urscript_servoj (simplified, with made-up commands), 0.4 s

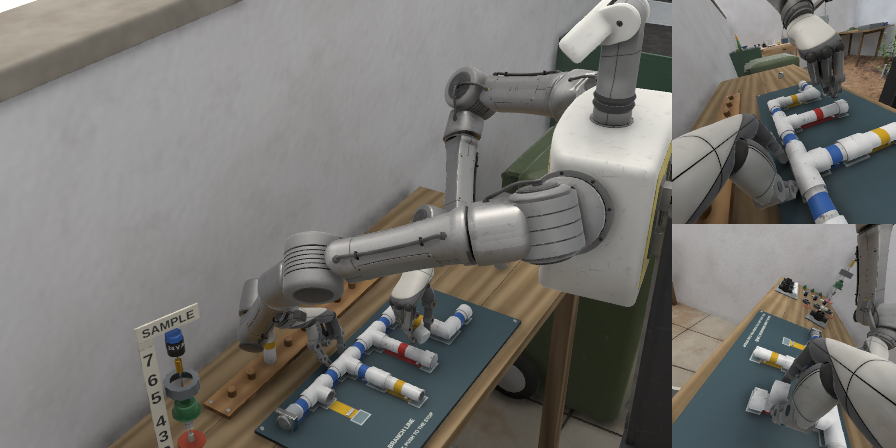R joints 68 43 -118 119 8 -21 73, 385 -8 82, -20 6 -98, 32 95 -1, 16, tips 15 28 134, 16 72 135, 7 49 67, -11 47 60. L joints 70 27 -125 53 -8 57 82, 546 80 31, -40 6 -91, 14 99 0, 16, tips 15 -28 134, 16 -73 136, 7 -47 80, -11 -44 71. Torso joints 922. Base. Camera -135 1336 1245, 40 -75 -52, -89 -45 -4
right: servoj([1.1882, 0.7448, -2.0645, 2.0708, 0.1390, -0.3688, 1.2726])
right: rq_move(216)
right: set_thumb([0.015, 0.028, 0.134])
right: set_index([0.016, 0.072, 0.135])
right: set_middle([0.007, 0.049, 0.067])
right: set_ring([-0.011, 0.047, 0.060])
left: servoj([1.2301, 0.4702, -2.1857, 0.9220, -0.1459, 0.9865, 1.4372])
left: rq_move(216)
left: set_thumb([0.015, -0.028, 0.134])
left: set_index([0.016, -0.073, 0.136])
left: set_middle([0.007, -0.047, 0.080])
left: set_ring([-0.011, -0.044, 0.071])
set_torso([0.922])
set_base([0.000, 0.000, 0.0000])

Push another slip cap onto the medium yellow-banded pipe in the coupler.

right: servoj([1.2354, 0.5001, -2.0959, 1.9473, 0.2975, -0.2117, 1.2972])
right: rq_move(253)
right: set_thumb([0.016, 0.042, 0.131])
right: set_index([0.018, 0.059, 0.132])
right: set_middle([0.007, 0.048, 0.067])
left: servoj([1.2286, 0.4697, -2.1855, 0.9201, -0.1453, 0.9873, 1.4359])
left: rq_move(215)
left: set_thumb([0.014, -0.028, 0.134])
set_base([0.000, 0.000, -0.0004])
